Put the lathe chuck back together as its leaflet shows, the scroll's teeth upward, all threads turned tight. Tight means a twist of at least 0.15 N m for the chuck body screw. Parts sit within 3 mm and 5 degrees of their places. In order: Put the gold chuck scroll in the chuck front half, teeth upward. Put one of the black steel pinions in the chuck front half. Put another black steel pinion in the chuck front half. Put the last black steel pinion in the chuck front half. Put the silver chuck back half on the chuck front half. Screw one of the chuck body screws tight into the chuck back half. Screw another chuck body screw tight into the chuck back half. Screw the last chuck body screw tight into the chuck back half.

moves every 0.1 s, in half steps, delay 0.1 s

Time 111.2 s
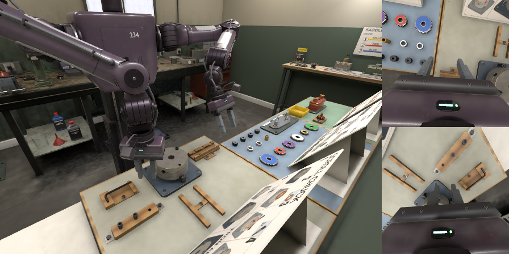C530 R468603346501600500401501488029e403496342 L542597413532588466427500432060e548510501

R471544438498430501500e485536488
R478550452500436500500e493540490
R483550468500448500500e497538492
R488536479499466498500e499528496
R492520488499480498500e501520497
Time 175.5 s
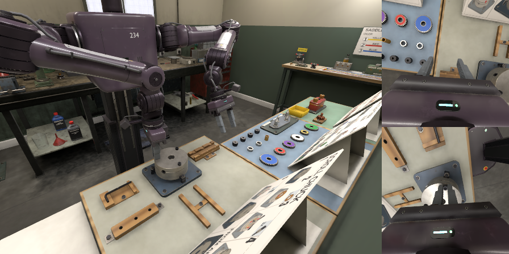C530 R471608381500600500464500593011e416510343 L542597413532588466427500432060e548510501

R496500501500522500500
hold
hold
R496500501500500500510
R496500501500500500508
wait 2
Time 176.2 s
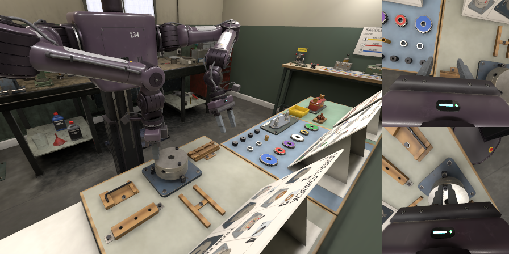C530 R471608381500600500492500600011e415512342 L542597413532588466427500432060e548510501

hold
hold
R498498501499474498500
R498498501499430498500
R498498501500400500500e509474506
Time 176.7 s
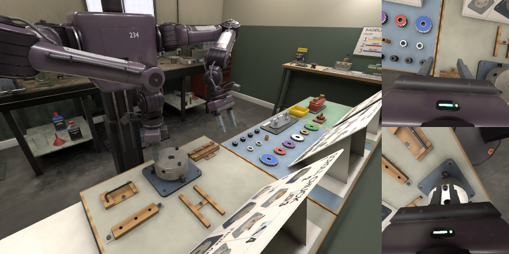C530 R471608381500600499477501597019e415511343 L542597413532588466427500432060e548510501

R498498501500392500500
R497498499500390500500
R497498499500390500500e506474506
R497498499500392500500
R498498501500392500500
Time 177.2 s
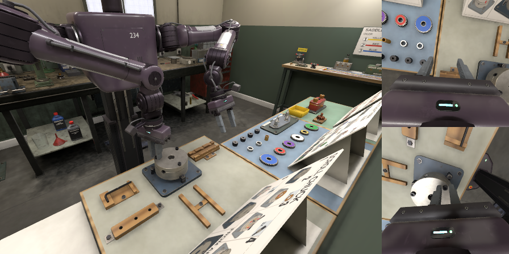C530 R471608381500600500404500530019e417504344 L542597413532588466427500432060e548510501

R497500502500390500500e513472513
R496500501500390500500
R497498499500390500500
R497498499500392500500
R498498501500392500500e513470516
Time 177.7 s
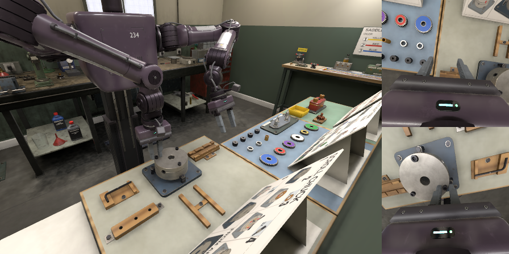C530 R471608381500600500427500432019e420496347 L542597413532588466427500432060e548510501

R497498499500390500500
R498498501500390500500
R498500501500390500500e515472519
R496500501500390500500
R497498499500392500500
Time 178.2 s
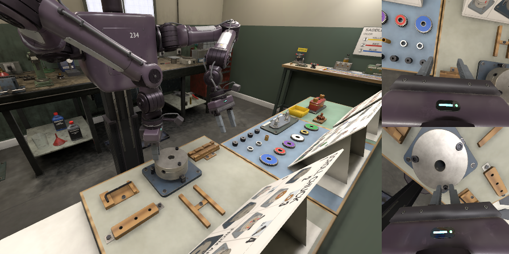C530 R471608381500600500522500403019e424488353 L542597413532588466427500432060e548510501

R497498499500392500500e507486510
R496498501500390500500e503494505
R496500501500416500481e500500500
R497500499500460500500
hold
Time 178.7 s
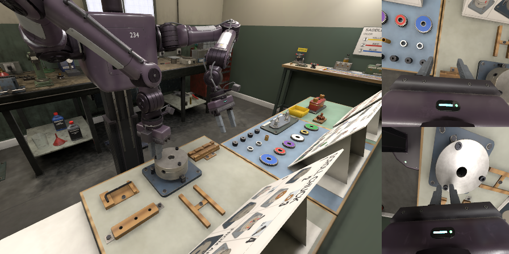C530 R471608381500600500590500456019e424486354 L542597413532588466427500432060e548510501

R498498501
hold
hold
hold
hold
R497498502500526500500
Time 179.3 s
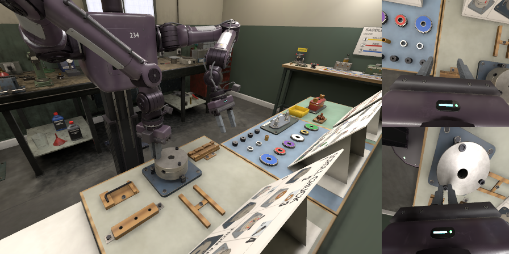C530 R471608381500600500591500458011e425486354 L542597413532588466427500432060e548510501

R497498502500570500500
R497498502501598497500
R497498502501608497500
R497498502502610499500
R497498502502610499500e490528485
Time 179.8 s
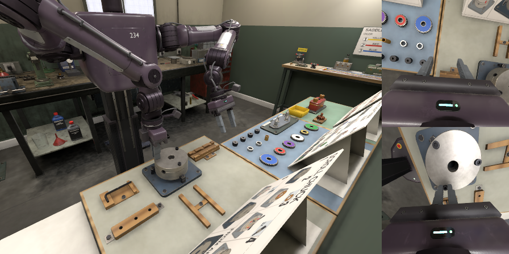C530 R471608381500600499546499411011e422491350 L542597413532588466427500432060e548510501

R497498502500610500500
R497498502500610500500
R497498502502610499500
R497498502502610499500e491526489
R497498502500608500500
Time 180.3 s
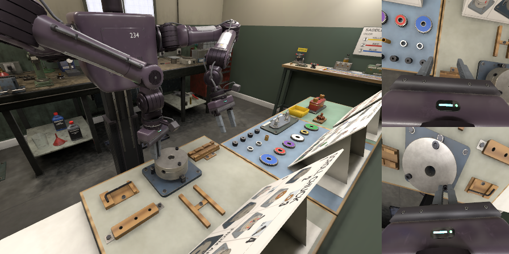C530 R471608381500600500437500423011e418501345 L542597413532588466427500432060e548510501

R497500502500608500500
R496500501500610500500
R496500501500610500500e492524491
R496500501502610499500
R496500501500610500500
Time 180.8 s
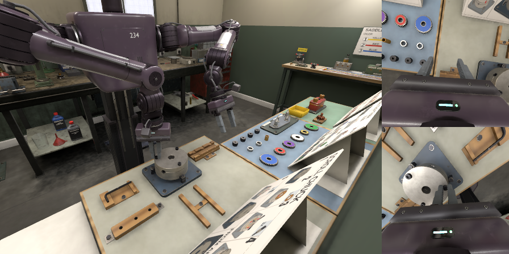C530 R471608381500600500401500516011e416508343 L542597413532588466427500432060e548510501

R496500501500608500500e495526496
R496500501500608500500e499508498
R496500501500610500500e504500502
R496500501500610500500
R496498501500584500500e500512500
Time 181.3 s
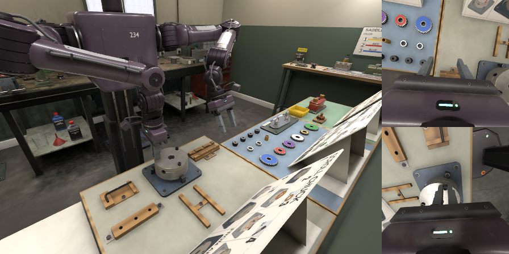C530 R471608381500600500464500593011e415512342 L542597413532588466427500432060e548510501

R496498501500540500500
hold
hold
R496498501500500500510
R496498501500500500508
hold
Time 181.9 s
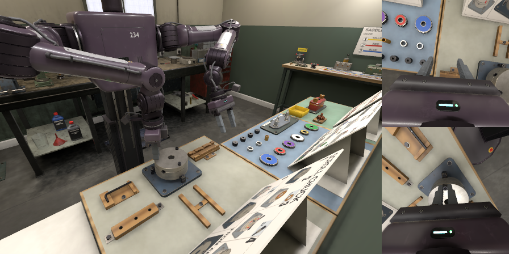C530 R471608381500600500492500600011e415512342 L542597413532588466427500432060e548510501

hold
R498498501499492498500
R498500501500452500500
R498500501500412500500
R500498500500394500500e509474506
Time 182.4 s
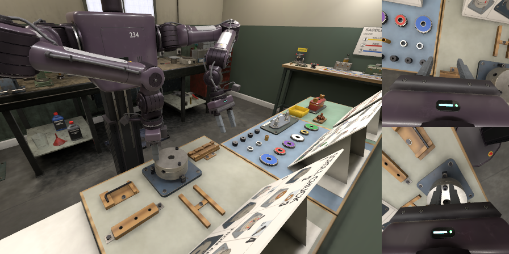C530 R471608381500600500467500594019e415511343 L542597413532588466427500432060e548510501

R497498499500392500500
R498498501500390500500
R497498502500390500500e510472508
R496500501500390500500
R499498498500392500500
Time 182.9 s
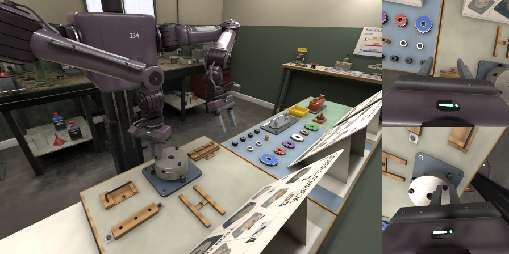C530 R471608382500600499402500519019e418503345 L542597413532588466427500432060e548510501

R498498501500392500500e508474509
R498498501500390500500
R497500499500390500500e511470512
R496500501500390500500
R496498501500390500500
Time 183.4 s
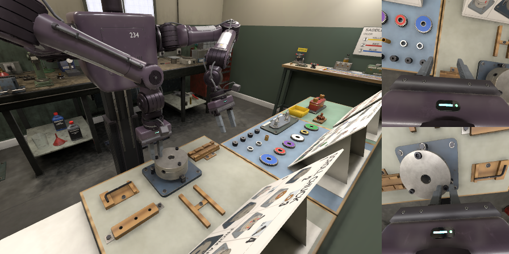C530 R471608381500600500434500425019e421495348 L542597413532588466427500432060e548510501

R497498499500392500500
R498498501500392500500e512468518
R498498501500390500500
R498498501500390500500
R497500499500392500500
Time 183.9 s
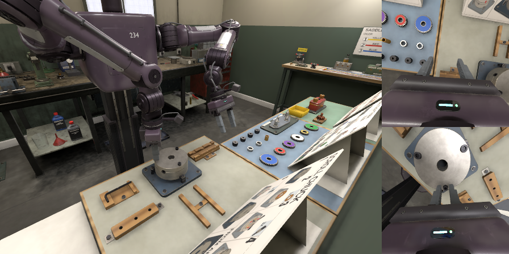C530 R471608381500600499532500405019e424488353 L542597413532588466427500432060e548510501

R497500499500392500500e506490508
R496498501500398500481
R496498501500436500500
hold
hold
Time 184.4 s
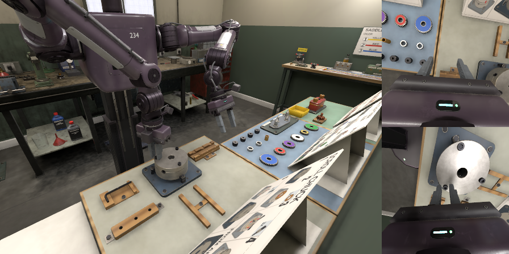C530 R471608381500600499591500458019e425485355 L542597413532588466427500432060e548510501

hold
R497500499500500500500
hold
hold
R497498502500508500500
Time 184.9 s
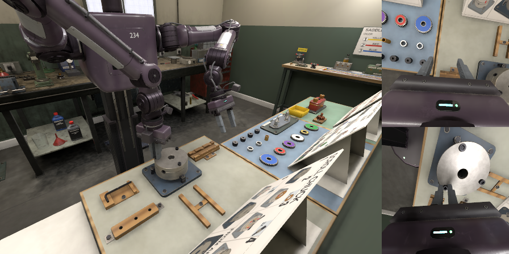C530 R471608381500600499591500458011e425485355 L542597413532588466427500432060e548510501

R497498502500546500500
R497498502502588499500
R497498502502606499500
R498498501499608498500
R498498501499608498500e491528482
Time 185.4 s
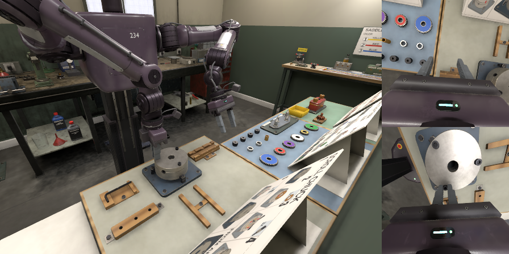C530 R471608381500600499536499407011e422491350 L542597413532588466427500432060e548510501

R498498501502610499500
R498498501502610499500
R498498501500610500500e491528487
R498498501499610498500
R498498501499608498500
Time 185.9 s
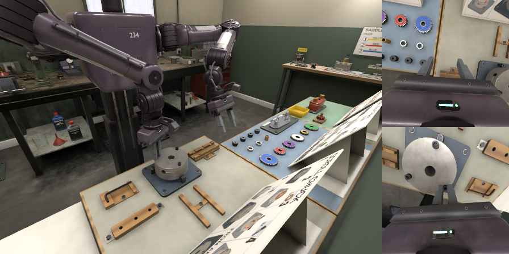C530 R471608381500600500437500422011e419499346 L542597413532588466427500432060e548510501

R497498499500608500500e491524489
R497498499502610499500
R497498499499610498500
R497498499500610500500e497524495
R497498499500610500500
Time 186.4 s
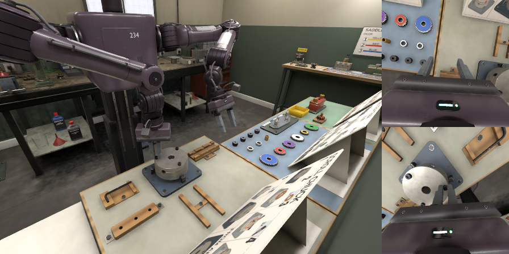C530 R471608381500600500401500516011e417507344 L542597413532588466427500432060e548510501

R497498499500608500500
R497498499499608498500
R496498501499610498500e496514498
R496498501502610499500e501492502
R496498501500602500500
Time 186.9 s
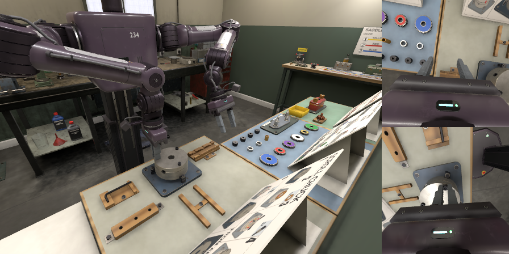C530 R471608381500600500464500593011e415511343 L542597413532588466427500432060e548510501

R496498501500562500500
R496498501500522500500
hold
hold
R496498501500498500510
R496498501500498500508
